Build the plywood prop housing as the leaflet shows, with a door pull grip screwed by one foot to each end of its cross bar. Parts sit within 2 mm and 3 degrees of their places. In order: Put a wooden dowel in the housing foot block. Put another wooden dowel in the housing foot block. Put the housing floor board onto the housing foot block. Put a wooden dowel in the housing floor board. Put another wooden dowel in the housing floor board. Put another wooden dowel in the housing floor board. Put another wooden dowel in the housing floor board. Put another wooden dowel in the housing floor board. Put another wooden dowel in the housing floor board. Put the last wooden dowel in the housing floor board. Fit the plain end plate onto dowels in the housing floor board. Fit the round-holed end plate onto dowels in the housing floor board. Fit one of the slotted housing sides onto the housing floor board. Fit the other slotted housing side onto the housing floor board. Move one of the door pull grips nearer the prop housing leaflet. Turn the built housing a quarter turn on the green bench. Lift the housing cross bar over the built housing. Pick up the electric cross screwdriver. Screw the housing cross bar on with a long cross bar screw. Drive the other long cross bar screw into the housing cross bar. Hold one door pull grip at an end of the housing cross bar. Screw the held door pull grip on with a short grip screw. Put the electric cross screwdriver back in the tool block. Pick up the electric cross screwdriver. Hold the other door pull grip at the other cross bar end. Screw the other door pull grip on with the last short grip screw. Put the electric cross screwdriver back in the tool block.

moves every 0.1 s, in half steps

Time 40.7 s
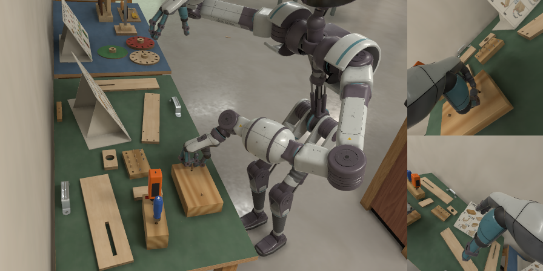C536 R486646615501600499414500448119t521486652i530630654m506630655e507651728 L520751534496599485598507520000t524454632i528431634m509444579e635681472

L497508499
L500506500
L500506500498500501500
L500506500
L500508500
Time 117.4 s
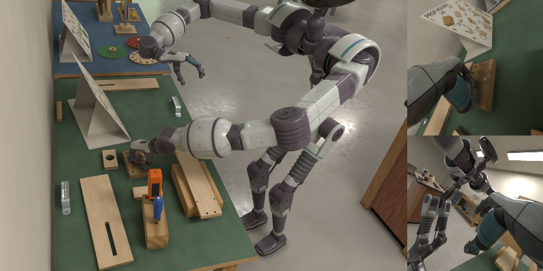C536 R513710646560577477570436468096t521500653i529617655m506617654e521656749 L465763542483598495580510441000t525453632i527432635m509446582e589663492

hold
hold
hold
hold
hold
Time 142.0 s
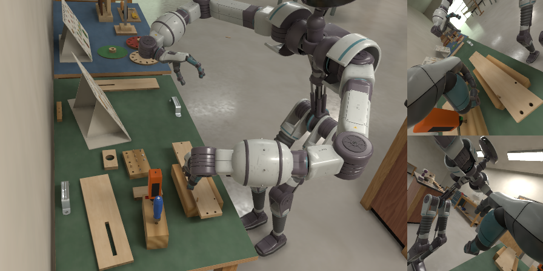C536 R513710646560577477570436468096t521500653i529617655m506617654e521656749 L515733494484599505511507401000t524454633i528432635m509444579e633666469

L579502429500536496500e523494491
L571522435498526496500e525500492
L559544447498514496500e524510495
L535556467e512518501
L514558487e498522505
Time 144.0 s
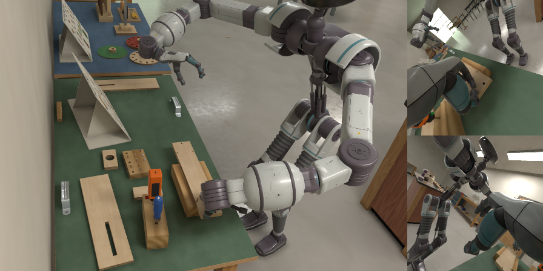C536 R513710646560577477570436468096t521500653i529617655m506617654e521656749 L534749477487599509488507401000t524455633i527432635m509445583e638672469

Lt501497499m500500501
hold
Lt501496499i500503498m500499499
Li501504498m500499497
Lt501495498i501505498
L501498502t501494498m500500497
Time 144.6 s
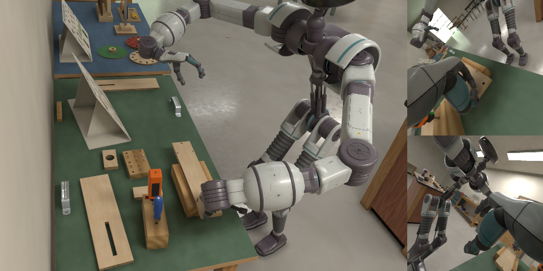C536 R513710646560577477570436468096t521500653i529617655m506617654e521656749 L534749477487599509488507401000t524455633i528432635m509445580e638672469

L501496502
L500496500
hold
hold
hold
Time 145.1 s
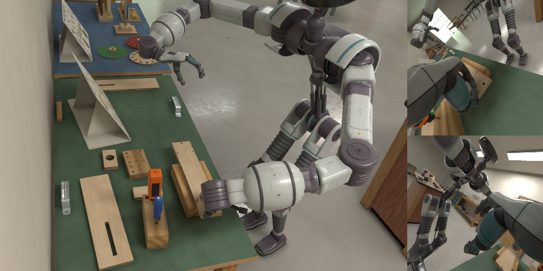C536 R513710646560577477570436468096t521500653i529617655m506617654e521656749 L534749477487599509488507401000t524455633i528432635m509445579e638672469

Lt502490495i502508495m500500501
L498504501t503485492i503513491
L501512502t503481490i503517489
L501518502m500500499
L501522502
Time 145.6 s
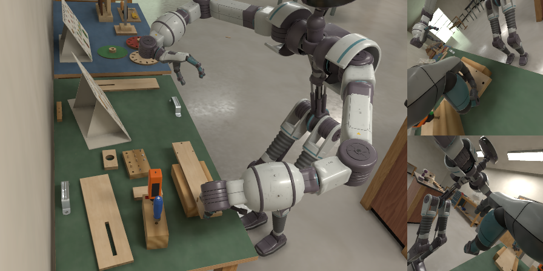C536 R513710646560577477570436468096t521500653i529617655m506617654e521656749 L534750477486599509488507401000t524454633i528432635m509445580e638673469

L501524502t504479488i504519487
L501528502t504478488i504520487
Lm500499500
Lt504478488
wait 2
L500508500e499494498
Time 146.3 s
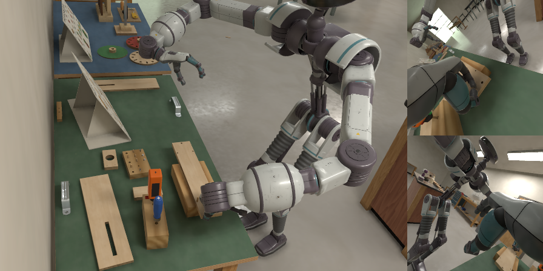C536 R513710646560577477570436468096t521500653i529617655m506617654e521656749 L534751477486599509488507401000t524454632i527432635m509444579e638673469

L498498501t503483492i503516491
L498496501500500500500t501494497i501506497
Lt500501500i500500499
Li500499499
Lt500501499i500499499
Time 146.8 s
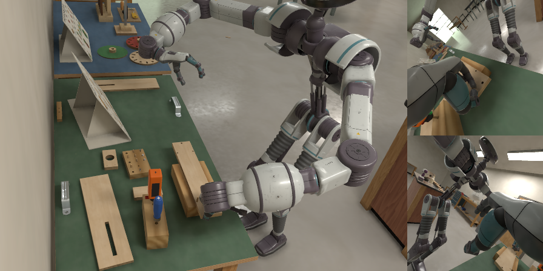C536 R513710646560577477570436468096t521500653i529617655m506617654e521656749 L534751477486599509488507401000t524455633i527432635m509444579e638672469

Lt500501499i500499500
Lt500503499i499497500
Lt500506500i499493500m500501504
Li499494500m500502508
Lt500503501m500502509
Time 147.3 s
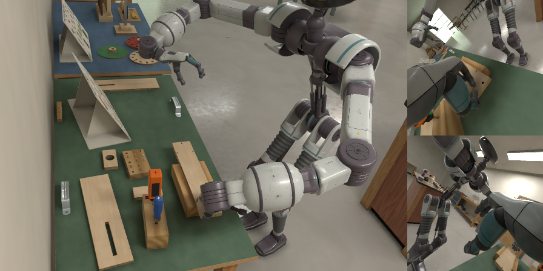C536 R513710646560577477570436468096t521500653i529617655m506617654e521656749 L534750477486599509488507401004t524460632i527426635m509445581e638672469

L501496502t501499501m500501509
L500480500m500500506
L500458500m500499504
L495432504t500499500
L486418513500498500500m500500501e499466494
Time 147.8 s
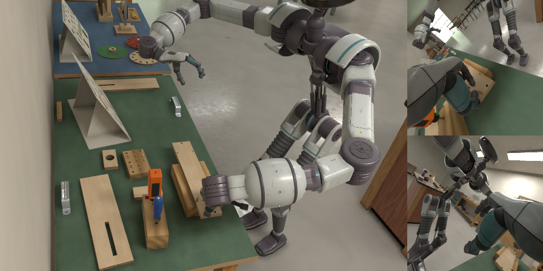C536 R513710646560577477570436468096t521500653i529617655m506617654e521656749 L533742478486599508488507401005t525460633i526424635m509446592e639669468

L462428532500494500500e479470499
L437452550502488499500e461482507
L421478567502482499500e451498513
L413486568503476501500e454500515
L416498569503472501500e457506516
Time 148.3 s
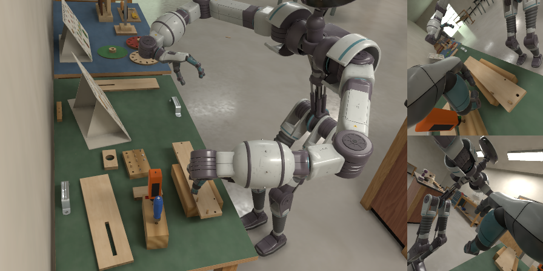C536 R513710646560577477570436468096t521500653i529617655m506617654e521656749 L518731490486599507501507400004t524460633i526424635m509446592e630665470

L418502568501468502500e459508515
L418506570501468502500e459510517
L416510569501468502500e460508519
L414512570502468504500e457508521
L416516569502466504500e455508522
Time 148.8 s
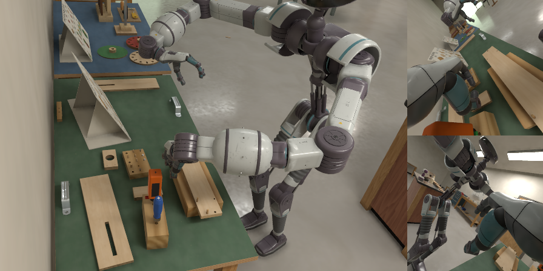C536 R513710646560577477570436468096t521500653i529617655m506617654e521656749 L496732508485599504528508404004t524460633i526424635m509446592e617667475

L418518568502466504500e454506524
L418520568502468504500e449506529
L418524568501470502500e445506533
L418528568501470502500e442506537
L418532566501472502500e442506541
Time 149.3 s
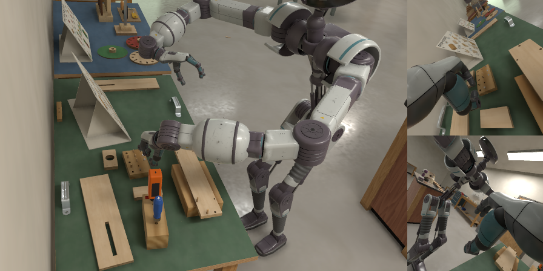C536 R513710646560577477570436468096t521500653i529617655m506617654e521656749 L474738526484599501554509416004t524460633i526424635m509446592e603668483

L420538565500474504500e440508546
L428550559500482504500e440520551
L440562551499488503500
L462568532
L482564513
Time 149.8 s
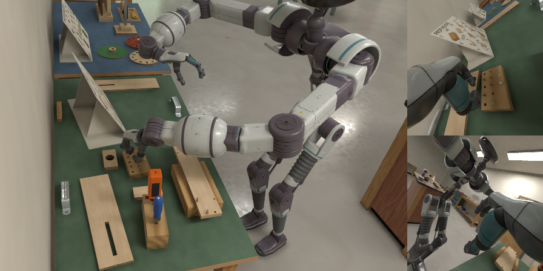C536 R513710646560577477570436468096t521500653i529617655m506617654e521656749 L458750540484599499565510425004t524460633i526424635m509446592e588673496

L495546498
L502530499
L501512497
L502510499
hold
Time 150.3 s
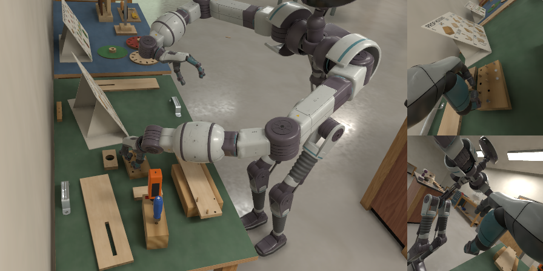C536 R513710646560577477570436468096t521500653i529617655m506617654e521656749 L457757540483599499565510425004t524460633i526424635m509446592e588678498

hold
L500500500
hold
hold
L500512500
L500524500e498508505
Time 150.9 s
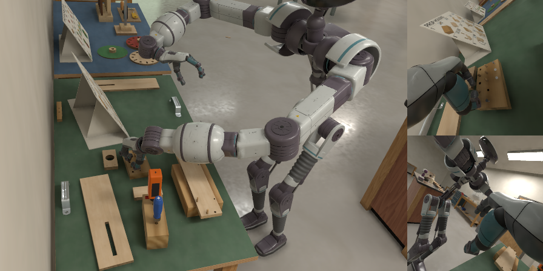C536 R513710646560577477570436468096t521500653i529617655m506617654e521656749 L457759540483599499565510425004t524460633i526424635m509446592e588679499

L501528502
L500518500
L500512500
hold
L500502500
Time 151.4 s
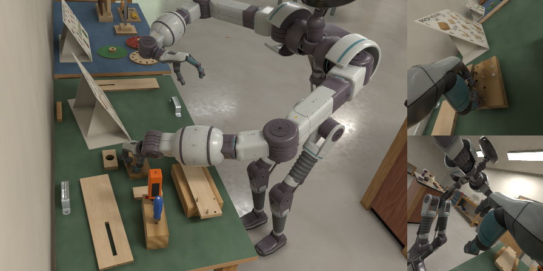C536 R513710646560577477570436468096t521500653i529617655m506617654e521656749 L457763540483599499565510425004t524460633i526424635m509446592e587681500

Lt500499500i500501500
Lt500495500i501504500
hold
Li501504500
Lt500497500i500504500
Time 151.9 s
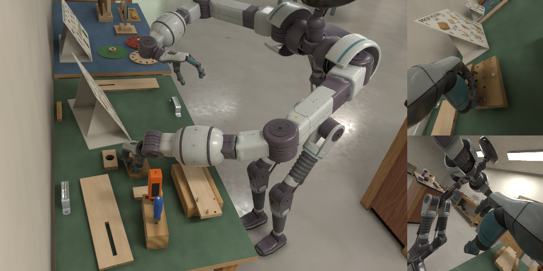C536 R513710646560577477570436468096t521500653i529617655m506617654e521656749 L457763540483599499565510425000t524455633i527428635m509446592e587681500

Lt500497500i500504500
Lt500501500i499500500
Lt500500499i500501499m500500499
Lt501497498i501503498m500500496
Lt501496498i501504498
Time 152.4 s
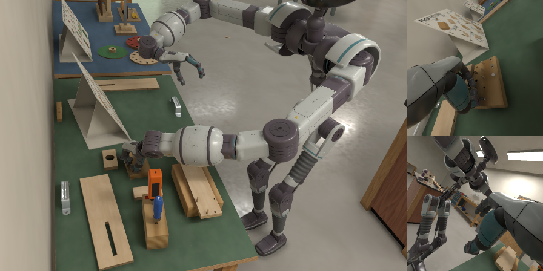C536 R513710646560577477570436468096t521500653i529617655m506617654e521656749 L457763540483599499565510425000t524455633i527430635m509446591e587681500

Lm500500496
Lt500495498i500505498m500500496
Lm500500496
Li501504498m500500496
Lt501495498i501504498m500500496
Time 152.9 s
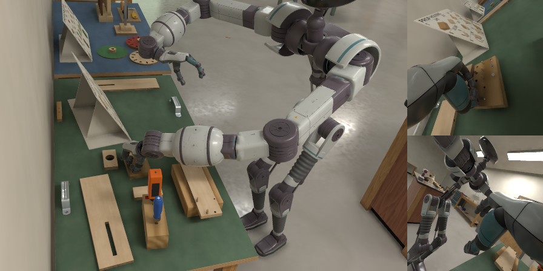C536 R513710646560577477570436468096t521500653i529617655m506617654e521656749 L457763540483599499565510425000t524454633i527431635m509446584e587681500

Lm500500496
Lm500500496
L500498500
L500486500m500499498
L500474500
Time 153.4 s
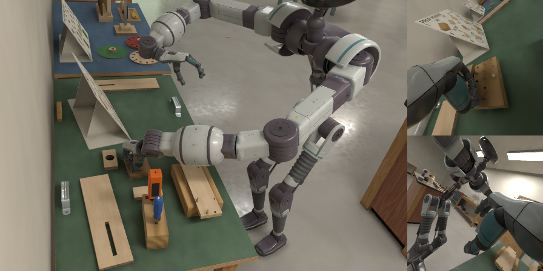C536 R513710646560577477570436468096t521500653i529617655m506617654e521656749 L457761540483599499565510425000t524454633i528431635m509445579e587681500

L500460500
L502452499e506468484
L513434489e515456471
L527422478500502500500e529452459
L551426462500510500500e548462448
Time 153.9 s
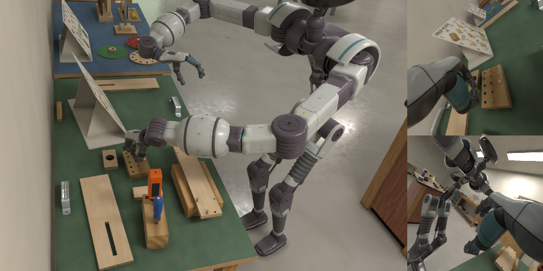C536 R513710646560577477570436468096t521500653i529617655m506617654e521656749 L461746537482598498564510424000t524454633i528431635m509445579e591671493

L573440449500518500500e562478444
L586458439502526499500e570492447
L588462433502532499500e567496455
L590472433501538497500e561500462
L591478434498540496500e555500467
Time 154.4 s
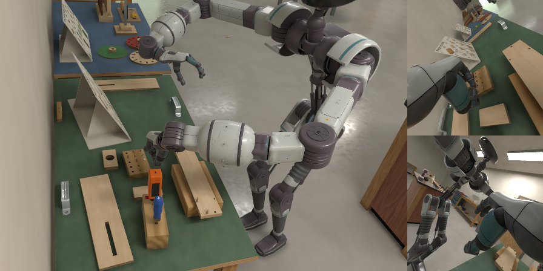C536 R513710646560577477570436468096t521500653i529617655m506617654e521656749 L483735521482598502542510410000t524454633i528431635m509445579e608668480

L591482436498540496500e551498471
L589480435499540498500e548494475
L591484434500540496500e543494479
L589488435500540496500e538494482
L589490435500540496500e536492483
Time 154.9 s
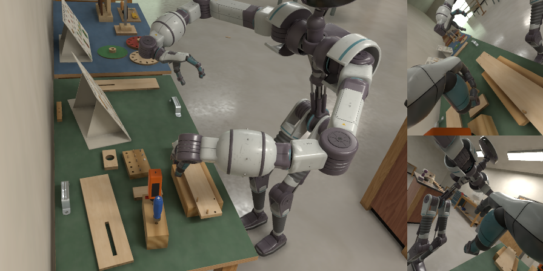C536 R513710646560577477570436468096t521500653i529617655m506617654e521656749 L506731505484598507509508401000t524454633i528431635m509445579e622667473

L590492433498540496500e536490483
L591494432498540496500e537490484
L591498432498540496500e538490486
L592506433498536496500e540492485
L591516434498532496500e542496486
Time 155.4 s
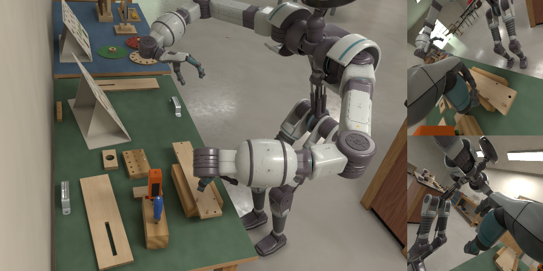C536 R513710646560577477570436468096t521500653i529617655m506617654e521656749 L530730488487599510476507403000t524454633i528431635m509445579e633664468

L581534441499524498500e541506489
L565552451499514498500e535514494
L539566470e518522500
L514562489e497522504
L503550501
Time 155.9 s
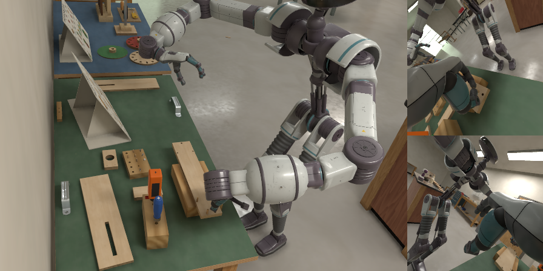C536 R513710646560577477570436468096t521500653i529617655m506617654e521656749 L541744480489599511467507406000t524454633i528431635m509445579e640668467

L498530501499500498500
L498516501
hold
L500504500
hold
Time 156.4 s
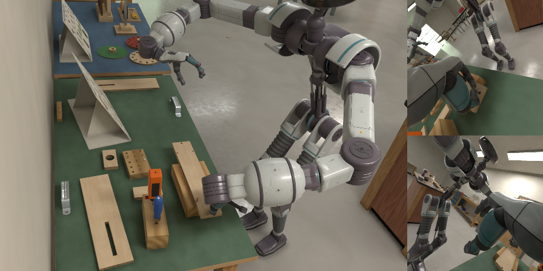C536 R513710646560577477570436468096t521500653i529617655m506617654e521656749 L541747480489599511467507406000t524454633i528431635m509445579e639670468

L500500500
hold
hold
hold
L499502498
L497506499
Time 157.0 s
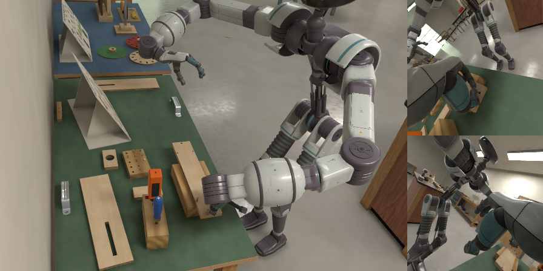C536 R513710646560577477570436468096t521500653i529617655m506617654e521656749 L541747480489599511468507406000t524454633i528431635m509445579e639670468

L497506499
L498506501
L500506500
L500508500
L500506500
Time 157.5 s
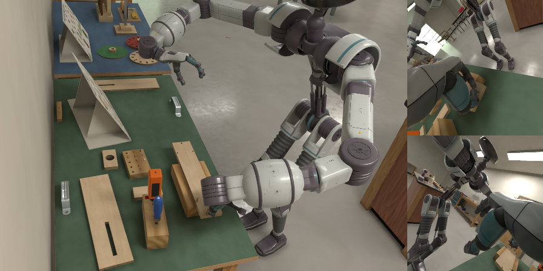C536 R513710646560577477570436468096t521500653i529617655m506617654e521656749 L541749480489599511467507406000t524454633i528431635m509445579e639671468

L500506500
hold
hold
hold
L501498502
L501494502
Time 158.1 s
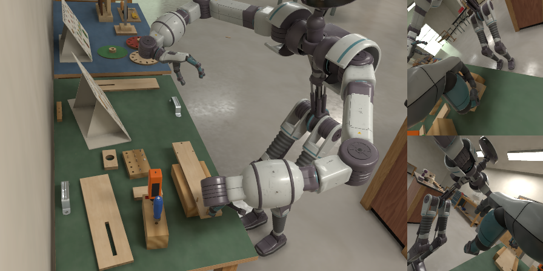C536 R513710646560577477570436468096t521500653i529617655m506617654e521656749 L541749480489599511467507406000t524454633i528431634m509445579e638671468

hold
hold
hold
Lt502492497i501506498
L500500500t503486493i502512494m500500502
L500506500t504478488i503518489
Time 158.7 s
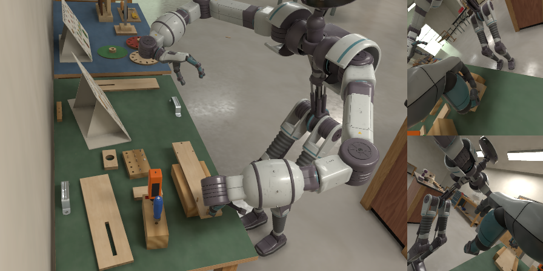C536 R513710646560577477570436468096t521500653i529617655m506617654e521656749 L541748480489599511467507406000t524454633i528432635m509445579e639671468

L500514500t504478487i504519488m500500501
L500520500t504477487m500500499
L501524502
L501526502i504520488
L500530500m500499499
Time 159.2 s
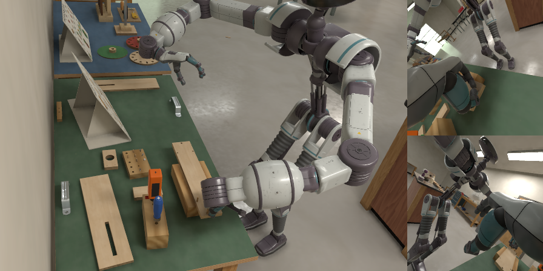C536 R513710646560577477570436468096t521500653i529617655m506617654e521656749 L541750480489599511468507406000t524453633i527432635m509445580e638672469

hold
hold
L501524502
hold
L501522502
L501508502e499496498
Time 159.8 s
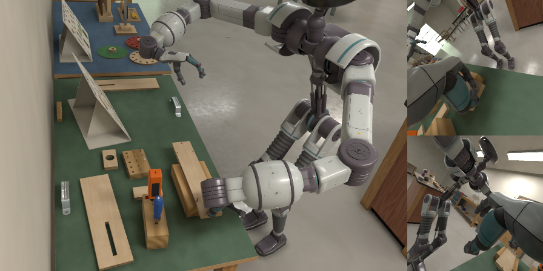C536 R513710646560577477570436468096t521500653i529617655m506617654e521656749 L541751480489599511468507406000t524453632i528431635m509444579e638673469

L501496502t503483491i503516491e503490496
L501494502t501494497i501506497
Lt500500499i500500499
Lt500501499i500499499
L500498500t500501499
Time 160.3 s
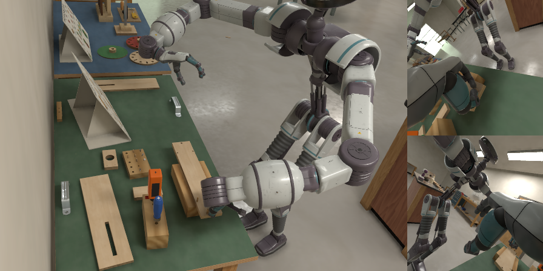C536 R513710646560577477570436468096t521500653i529617655m506617654e521656749 L541750480489599511467507406000t524455633i528431634m509444579e638671468

Lt500501500i500498500
Lt500503500i500496500
Lt500505500i499495500
Li499496500m500500501
Lt500502501i499496501m500501506
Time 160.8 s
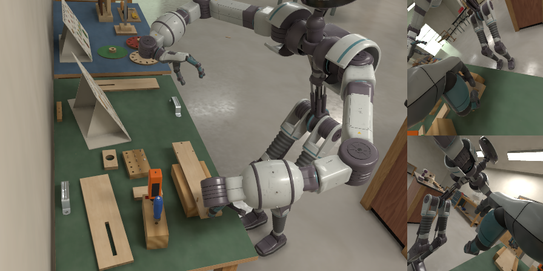C536 R513710646560577477570436468096t521500653i529617655m506617654e521656749 L541750480489599511467507406004t524459632i527426634m509444579e638671468

L500498500m500502509
L500480500m500502509
L498458501m500500507
L492434506m500500505
L482426518e494468496
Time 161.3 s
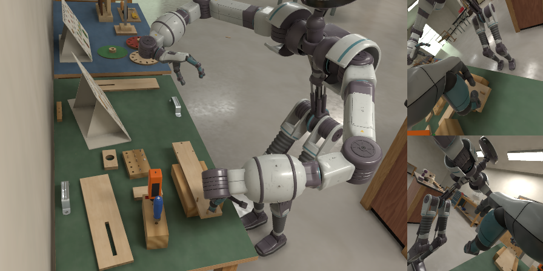C536 R513710646560577477570436468096t521500653i529617655m506617654e521656749 L540742480489599511468507406004t524459633i527424635m509446591e639668468

L456446539500494500500m500500502e475478503
L431476560502486499500e457496512
L417502571502478499500e449512518
L414510570503474501500e453514518
L416514569501470502500e458514518
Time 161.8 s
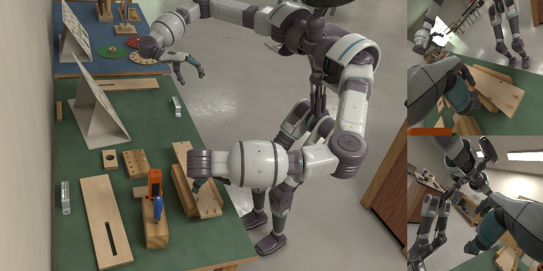C536 R513710646560577477570436468096t521500653i529617655m506617654e521656749 L521736496488599510483508402004t524459633i527424635m509446592e629667470

L418518570501468502500e459516517
L418514570501466502500e460514519
L417516571504464503500e461516521
L415514572502464504500e461514521
L417518573502464504500e459514522
